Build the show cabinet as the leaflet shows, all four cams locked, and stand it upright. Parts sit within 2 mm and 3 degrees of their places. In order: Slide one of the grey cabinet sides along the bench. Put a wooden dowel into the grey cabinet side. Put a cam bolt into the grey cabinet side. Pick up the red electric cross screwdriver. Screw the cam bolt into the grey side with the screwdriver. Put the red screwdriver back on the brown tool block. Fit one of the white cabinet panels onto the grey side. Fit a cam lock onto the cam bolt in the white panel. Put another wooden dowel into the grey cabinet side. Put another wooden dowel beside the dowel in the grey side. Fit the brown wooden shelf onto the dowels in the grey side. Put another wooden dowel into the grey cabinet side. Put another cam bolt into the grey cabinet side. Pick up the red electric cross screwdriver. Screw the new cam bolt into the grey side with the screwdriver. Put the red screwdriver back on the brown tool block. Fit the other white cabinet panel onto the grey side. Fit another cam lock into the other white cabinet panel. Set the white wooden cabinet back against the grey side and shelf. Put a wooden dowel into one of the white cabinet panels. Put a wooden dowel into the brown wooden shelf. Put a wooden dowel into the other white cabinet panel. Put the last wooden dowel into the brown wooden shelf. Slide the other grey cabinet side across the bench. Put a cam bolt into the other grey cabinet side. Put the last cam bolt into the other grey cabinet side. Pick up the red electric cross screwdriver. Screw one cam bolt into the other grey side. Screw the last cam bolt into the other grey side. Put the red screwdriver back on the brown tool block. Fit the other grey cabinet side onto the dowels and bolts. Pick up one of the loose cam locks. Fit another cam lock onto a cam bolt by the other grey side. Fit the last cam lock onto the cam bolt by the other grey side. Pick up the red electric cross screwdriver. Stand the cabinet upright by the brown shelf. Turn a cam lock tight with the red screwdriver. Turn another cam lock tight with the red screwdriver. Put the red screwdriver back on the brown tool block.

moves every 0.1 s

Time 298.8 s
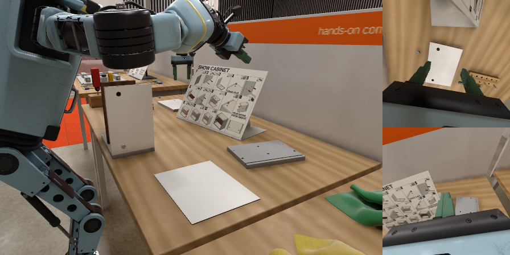C519 R547517459573550546554500416000e470500366 L488554597500600500413500450073e411501593

L499545501
L498551501
L499549501
L500537501
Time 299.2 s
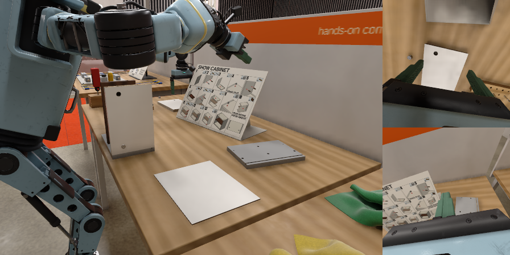C519 R547517459573551546554500416000e470500366 L487575598500600499413499450106e411511591

L500523500
L500510500
L499504500
hold
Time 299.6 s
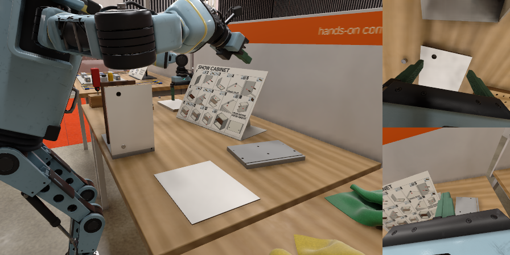C519 R547517459573551546554500416000e470500366 L487582598500600500413500450106e411514590

hold
hold
L502510500
L503521500
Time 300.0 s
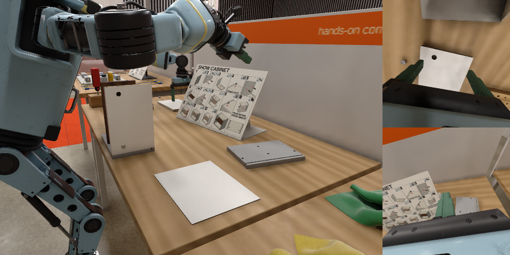C519 R547517459573551546554500416000e470500366 L488585598500600500413500450106e412515589

L503527499
L502526499500499499500
L501521499
L500514500
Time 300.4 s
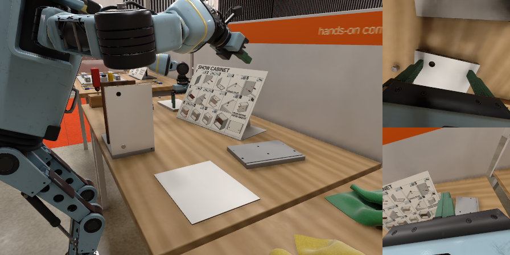C519 R547517459573551546554500416000e470500367 L488593597500600499414500449106e414520584

L500511500
hold
hold
hold
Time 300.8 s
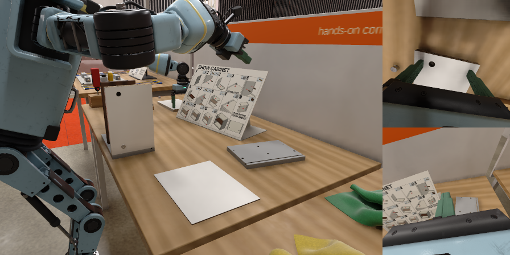C519 R547517458573551546554500416000e470500366 L488593597500600500414500449106e415520583

L498511498500503499500e496502505
L496511494500507499500
L490511489500514499500
L484511484500519499500
